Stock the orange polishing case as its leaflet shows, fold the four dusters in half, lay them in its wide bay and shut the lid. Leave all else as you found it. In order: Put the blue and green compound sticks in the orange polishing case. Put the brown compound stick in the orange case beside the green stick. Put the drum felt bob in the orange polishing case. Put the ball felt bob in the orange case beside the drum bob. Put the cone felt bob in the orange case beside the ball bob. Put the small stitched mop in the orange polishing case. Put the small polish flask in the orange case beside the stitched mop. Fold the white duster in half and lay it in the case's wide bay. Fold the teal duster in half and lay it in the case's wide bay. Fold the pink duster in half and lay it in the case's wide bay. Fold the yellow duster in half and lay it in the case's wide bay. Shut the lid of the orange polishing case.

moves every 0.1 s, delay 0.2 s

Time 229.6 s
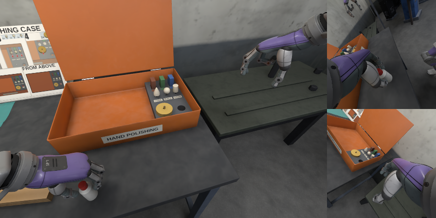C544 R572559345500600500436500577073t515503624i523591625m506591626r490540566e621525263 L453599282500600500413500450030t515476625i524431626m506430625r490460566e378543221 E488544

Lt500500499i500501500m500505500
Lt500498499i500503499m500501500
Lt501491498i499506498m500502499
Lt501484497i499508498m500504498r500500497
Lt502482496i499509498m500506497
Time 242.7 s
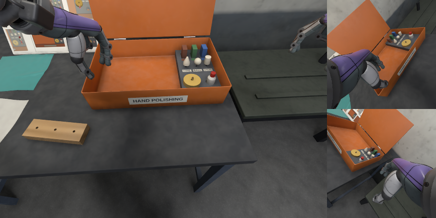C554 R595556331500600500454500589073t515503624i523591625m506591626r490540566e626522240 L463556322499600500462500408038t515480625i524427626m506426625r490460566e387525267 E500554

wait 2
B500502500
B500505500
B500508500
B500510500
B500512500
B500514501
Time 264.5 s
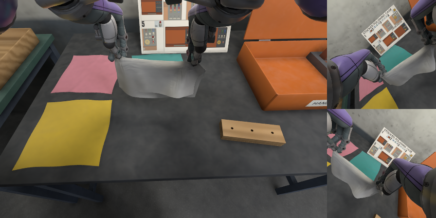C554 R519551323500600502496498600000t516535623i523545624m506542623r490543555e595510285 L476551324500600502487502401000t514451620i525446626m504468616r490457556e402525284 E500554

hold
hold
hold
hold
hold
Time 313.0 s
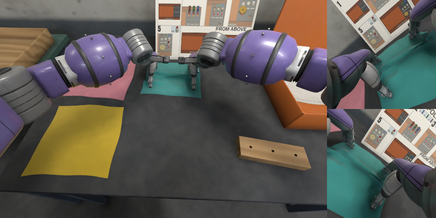C554 R531607368500600502501498600096t515488623i521604625m504607626r488607622e585542291 L490606370500600501488501401096t516508624i521395624m504394625r487393622e431552295 E500554

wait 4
Lm500500501
Rm500499500
hold
R500502501t500502500 Lt501500500m501500500
hold
R500501500
L500501500
Rt501503501
hold
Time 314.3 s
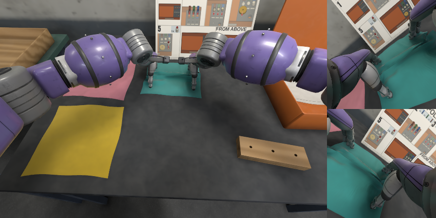C554 R531607368500600502501498600096t516490623i521604625m504606625r488607622e585543291 L490606370500600502488502401096t516508624i521395624m504394626r487393622e431552295 E500554

Rt501504501
hold
R500502501
Lm500499500
R500501500t500502500 Lt500500499m500499499
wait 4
L500501501
Lm499500501
hold
L500501500
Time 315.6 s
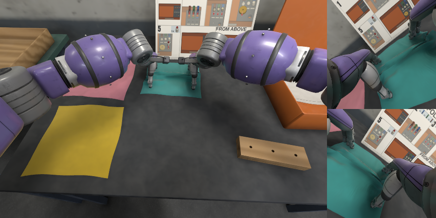C554 R531607368500600502501498600096t516491623i521604625m504606625r488607622e585543291 L490607370500600502488502401096t516508623i521395624m504394625r487393622e431553295 E500554

Lt499503501
Lt499504501
hold
Lt500503499m501500500
hold
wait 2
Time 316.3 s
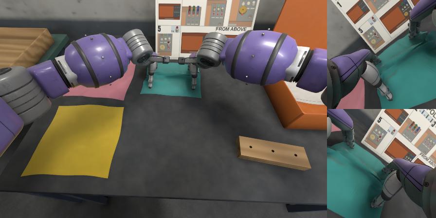C554 R531607368500600502501498600096t516491623i521604625m504606625r488607622e585543291 L490607370500600502489502401096t515512623i521395624m504393625r487393622e431553295 E500554

hold
Rm500499501
hold
hold
Lm500501500
hold
hold
Lm500501500
Lt499500500
Rm500500499
Lm500501500
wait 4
Rm500499501
Lt500499500
Rt499501500
hold
Lm501502501
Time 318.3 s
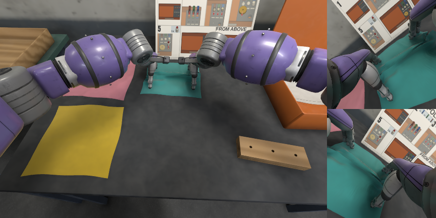C554 R531607368500600502501498600096t516491623i521604625m504606625r488607622e585543291 L490607370500600502489502401096t515513623i521395624m504393625r487393622e431553295 E500554

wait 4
Lt500498501
Rt500501500 Lm500502500
Lt500497501
hold
Rt500502501
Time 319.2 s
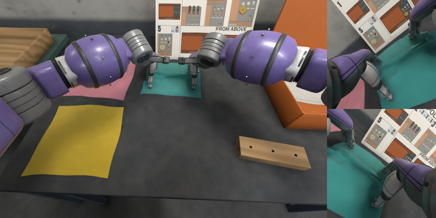C554 R531607368500600502501498600096t515491623i521604625m504606625r488607622e585543291 L490607370500600502489502401096t515512623i521395624m504393625r487393622e431553295 E500554

hold
hold
Rt500501500 Lt501497501m500503501
hold
Rm500499500
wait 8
Rt501501500
hold
Lt500498500
hold
hold
hold
hold
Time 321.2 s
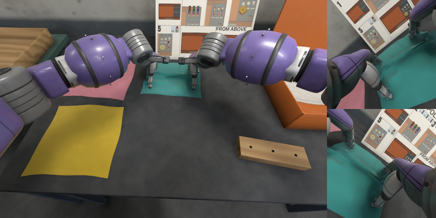C554 R531607368500600502501498600096t516491623i521604625m504606625r488607622e585543291 L490607370500600502488502401096t515510623i521395624m504394625r487393622e431553295 E500554

Lt501498500
hold
Lt501498500
hold
Lt500499500
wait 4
Rt500501500
hold
hold
hold
Lt500499501m501503500
hold
Lt500499500
Lm500501500
hold
hold
Lm500501501
Lm500500501
Lt499499501
Lt499500501
Lt499502500m499500500
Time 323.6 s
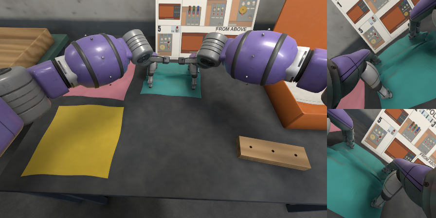C554 R531607368500600502501498600096t516492622i521604625m504606625r488607622e585543291 L490606370500600502488502401096t516508623i521395624m504395626r487393622e431553295 E500554

Lt499503499
Lt499504499m500499500
Lt500503499m500499500
hold
Lt500501500m500499500
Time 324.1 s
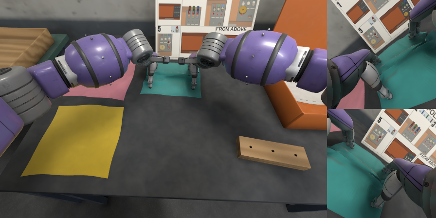C554 R531607368500600502501498600096t516492622i521604625m504606625r488607622e585543291 L490607370500600502488502401096t515511623i521395624m504395626r487393622e431553295 E500554

hold
Lm500498500
hold
Rm500499501
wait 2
Rt499498501
Rt499496501 Lm499498499
hold
R500502500t500497499
Rt500497499m500500499 Lm500498500
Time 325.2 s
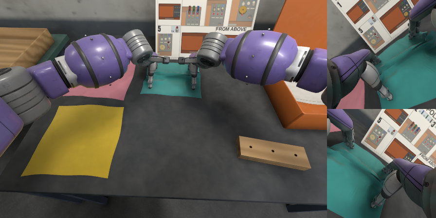C554 R531607368500600502501498600096t515490624i521604625m504606626r488607622e585542291 L490607370500600502488502401096t515512623i521395624m504394625r487393622e431553295 E500554

Lt501500500
Lt501499500
R500500500503500500500 L500500500503500500500
R500499499507500500500 L500498499507500500500t500498500
R500498498509500499500 L500497499509500500500m500501500
R500499498509500499500 L500498499510500500500t501497501
R500500498509500500500 L500499499510500499500t501496501
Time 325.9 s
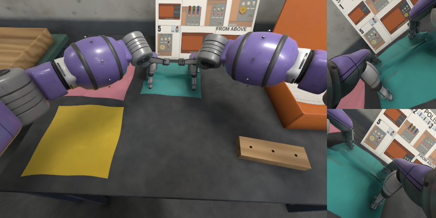C554 R531606368500600508501492600096t515487623i521604625m504606625r488607622e587543290 L490606370500600508488508401096t515512622i521395624m504392625r487393622e429554293 E500554

R500500498510500500500 L500500499509500499500
R500502499507500500500 L500502500506500500500
L500503501503500500500
Rt501501500
R501504500 L500502502
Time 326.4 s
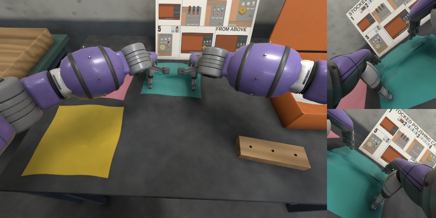C554 R531604368501598522501478598096t514486622i521604625m504606625r488607622e589546288 L490604370501598521489521403096t515512623i521395624m504393625r487393622e426556292 E500554

R501503500
Rt501501500
hold
Rt501501501
hold
Lt502497500
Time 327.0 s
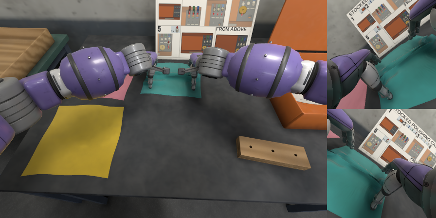C554 R531604368501598522501478598096t515487622i521604625m504606625r488607622e590546288 L490604370501598521489521403096t515511623i521395624m504393625r487393622e426556292 E500554

hold
hold
hold
R500503499t501502500 L500502500t502497501
R500503497 L500502498
R500503495 L499502495
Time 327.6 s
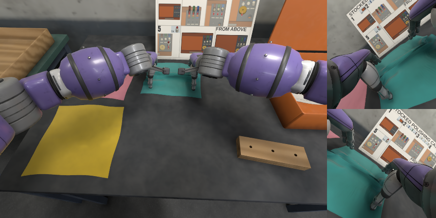C554 R531604367501598522501478598096t515487623i521604625m504606625r488607622e590545288 L490604370501598521489521403096t515510622i521395624m504393625r487393622e426556291 E500554

R500502493 L499502493
R500502492 L500502492
R500502492t502496499 L500502492
R500502491t502494499 L500502491t502504500
R499502490 L500501491
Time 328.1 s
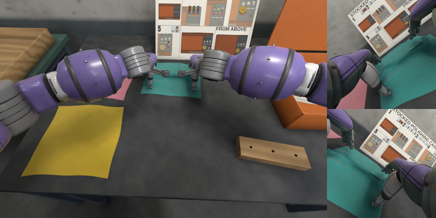C554 R531604364501598522501478598096t515493624i521604625m504606625r488607622e591546286 L490604366501598522489522403094t516503624i521395624m504393625r487393622e423557290 E500554

R499502491 L500502491
R500502491 L499502491t502505499
R500502491 L500502491
R500502491 L500501491t501506498
R500502492t500496498 L500501492
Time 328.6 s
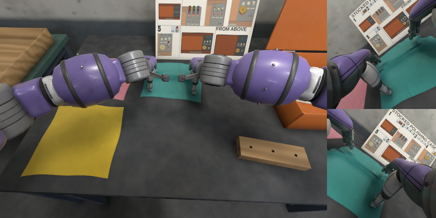C554 R531604359501597522501478597096t516490624i521604625m504606625r488607622e593546285 L490604362501598522489522403094t517503625i521395624m504393625r487393622e421558288 E500554

R500502493t499496498 L500501494
R500502495 L500501496
Rt501496499 Lt500503499
Rt500497499
Rt500498499 Lt499503500
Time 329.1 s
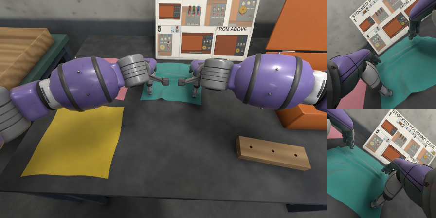C554 R531604357501597522501478597096t516490623i521604625m504606625r488607622e594547284 L490604359501598522489522403096t517505623i521395624m504393625r487393622e420558288 E500554

Rt502498499 Lt499503500
hold
hold
Rt501499499 Lt499503499
Rt500499499
Rt499499499
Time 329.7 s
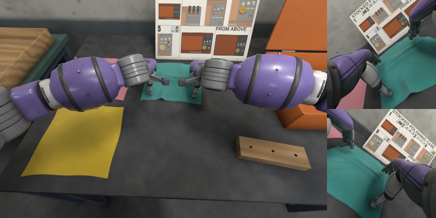C554 R531604357501598522501478598096t517490622i521604625m504606625r488607622e594547284 L490604359501598522489522403096t517505624i521395624m504393625r487393622e420558288 E500554

Rt498499500 Lt498503499
Rt502499500
Rt498500500
Rt502500500
Rt498501500
Rt502500500
Rt498501500
Rt502500500
Rt498500500
Rt502500500
Rt498501500
Rt502500500
Rt498501500
Rt502501501
Rt498502501 Lt498502500
Rt502501501
Rt499501500
Rt502501500 Lt498502499
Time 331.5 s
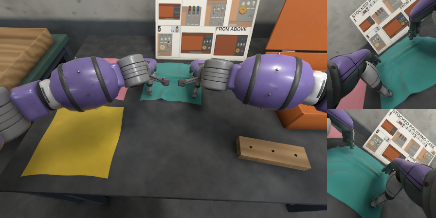C554 R531604357501598522501478598096t517491622i521604625m504606625r488607622e594547284 L490604359501598522489522403096t516506624i521395624m504393625r487393622e420558288 E500554

Rt499501500
Rt502501500
Rt498502500
Rt502501500 Lt499501500
Rt498501500
Rt502501501
Rt498501501
Rt502501500
Rt499501500
Rt502500500
Rt499501500
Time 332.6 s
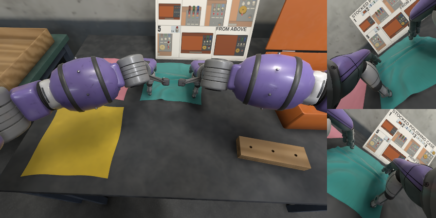C554 R531604357501598522501478598096t516491622i521604625m504606625r488607622e594547284 L490604359501598522489522403096t516506624i521395624m504393625r487393622e420558288 E500554

Rt502501500
Rt498501500
Rt501500500 Lt499502500
Rt498501500
Rt501500500 Lt499501500
Rt498501500 Lt499502499
Rt502501501
Rt498501500
Rt502501500
Rt499501500
Rt502500500 Lt500501500
Rt498501500
Rt501500500
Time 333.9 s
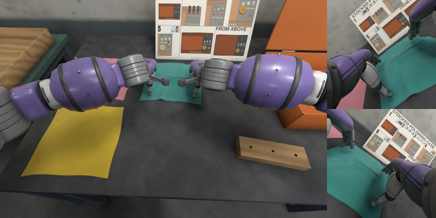C554 R531604357501597522501478597096t516492622i521604625m504606625r488607622e594547284 L490604359501598522489522403096t516506624i521395624m504393625r487393622e420558288 E500554

Rt498501500
Rt502500501
Rt498501501 Lt500502500
Rt502500500
Rt499500500 Lt499502499
Rt499500500
Rt502500500
Rt499500500
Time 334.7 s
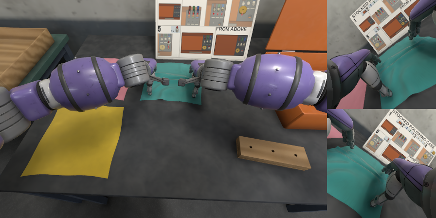C554 R531604357501598522501478598096t517492623i521604625m504606625r488607622e594547284 L490604359501598522489522403096t516506623i521395624m504393625r487393622e420558288 E500554

Rt502500500
Rt498500500
Rt501500500
Rt498500500
Rt501499500 Lt500502500
Rt498500500
Rt502499500
Rt499500500
Rt502499500
hold
hold
Rt499499499
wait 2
Rt501499500
Rt498500500
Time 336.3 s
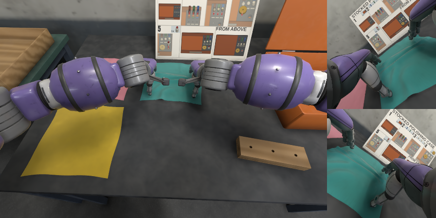C554 R531604357501597522501478597096t517492622i521604625m504606625r488607622e594547284 L490604359501598522489522403096t516506624i521395624m504393625r487393622e420558288 E500554

Rt501500500
Rt498500500
Rt501500500
Rt498500500
Rt502500500
Rt498500500
Rt501500500
R500499500t498500500 L500500500
R500497500t502500500 L500497500
R500494501t498500500 L500494500
R500491502t499497501 L500491502t499503500
R500492502t494497500 L500492503t499504500
R500496502t499497500 L500495502
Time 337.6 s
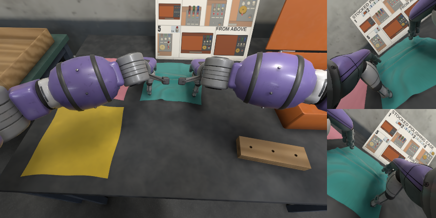C554 R531602357501597522501478597096t515491623i521604625m504606625r488607622e595546284 L490602359501598522489522403096t516509623i521395624m504393625r487393622e420558288 E500554

Rt501498500 Lt500502500
hold
hold
R500500501499500500500t500505501i500495500m500494500r500495500 L500500502t500495501i500505501m500506500r500505500
R500500503498500500500t500511501i500489500m500489500r500490500 L500500504498501500500t500489501i500511501m500512500r500511500
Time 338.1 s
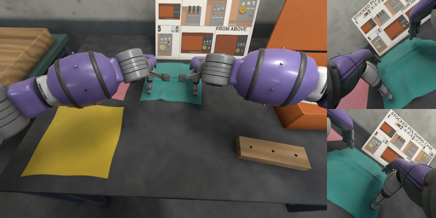C554 R531601357501597522501478597096t515488623i521604625m504606625r488607622e595546284 L490600360501598522489522403096t515512623i521395624m504393625r487393622e420557288 E500554

R500500505497500500500t500514501i500490500m500487500r500489500 L501500506496501500500t500486501i500511500m500513500r500511500
R500500505496500500500t500511501i500493499m500487501r500489500 L501501506496501501500t500489501i500507499m500513501r500511500
R501499505496500500500i500492500m500488501r500489500 L501501507496502501500i500508499m500513500r500511500
R501499506496500500500t500504499i500489500m500494500r500489500 L501500507496502500500t500495499i500511500m500511500r500511500
R501500506495500500500t500509500i500496500m500495500r500496500 L501499507496501500500t500491499i500505500m500505500r500505500
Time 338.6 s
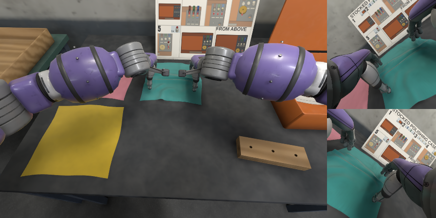C554 R531601359501599516501484599070t515503625i521590626m504587626r488590622e593544286 L490601362500599516486516402070t515497625i521410625m504412625r487410622e422555290 E500554

R501500506495500500500t500508500i500497500m500496500r500496500 L500500507495501500500t500495500m501500500r500504500
R501500506496500500500t500502500i500498500m500497500 L500500507495502500500t500492500i500506500m500504500
R500500506496500500500t501514499i500488499m500494499 L501500507496502500500t500499500i500502500m500501500
R500500505496500500500t500501500i500499500m500500499 L501500507496501500500t500494500i500503500m500502500
R501500505496500500500t501510498i500496499m500498499 L500500507496501500500t500501500i500499500m500499500
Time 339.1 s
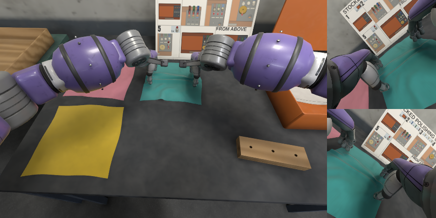C554 R531601362501600508501492600051t515513625i521579626m504580625r488583622e590543288 L491601366501600508483508402052t515487625i521420625m504420625r487418622e425553292 E500554

R501500505496500500500t500495499i500505500m500503500 L501500506497501501500t500501500
R500500504497500500500t500495500 L501500504498501501500
R500502502e498497502 L500502502
R500504500 L500504501
R500505499 L500506500e500499500
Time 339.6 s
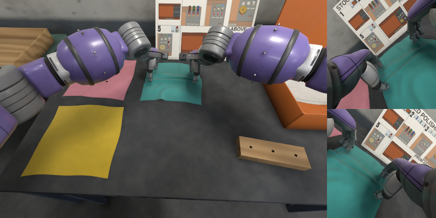C554 R532601364501600502501498600054t515513624i521581625m504582625r488582622e588541290 L491601369500600502482502402054t515488625i521419625m504419625r487418622e428552294 E500554

R500506500 L500506500
R500506501 L500506500
R500506500 L500507499
R500506500 L500506500
R500506500 L500505500
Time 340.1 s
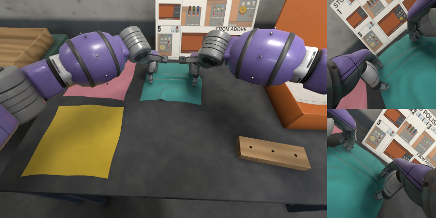C554 R532604364501600502501498600054t515512624i521581625m504582625r488582622e588543290 L491604368500600502482502402054t515488625i521419625m504419625r487418622e429552294 E500554

L500503500
hold
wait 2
R500502500 L500501500
R500503500 L500503500
R500504500 L500503500
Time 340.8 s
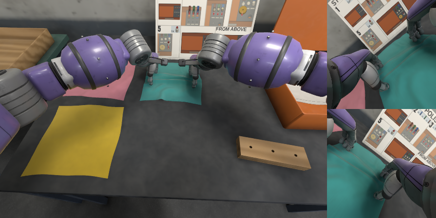C554 R532606364501600502501498600054t515512624i521581625m504582625r488582622e587544290 L491606369500600502482502402054t515488625i521419625m504419625r487418622e429553294 E500554

R500504500 L500504500
hold
R501504500
hold
hold
R500505500 L499504500500500500500
